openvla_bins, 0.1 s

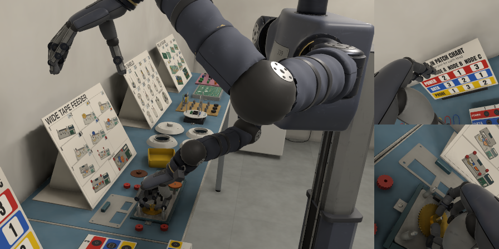R -102 253 1291, -8 93 35, -98 -13 14, 5, tips 18 33 106, 19 61 107, 6 45 62, -10 42 56, -22 41 51. L -182 -107 815, -7 93 35, 99 3 12, 96, tips 15 12 123, 21 -106 124, 4 -106 125, -13 -107 122, -28 -104 102. Base. Camera 699, 7 -93 -35

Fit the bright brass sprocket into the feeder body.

128 128 128 128 128 128 0 128 126 129 127 129 128 128 128 128 128 128 128 128 128 128 128 128 128 128 128 128 255 128 128 128 128 128 128 128 128 128 128 128 128 128 128 128 128 128 128
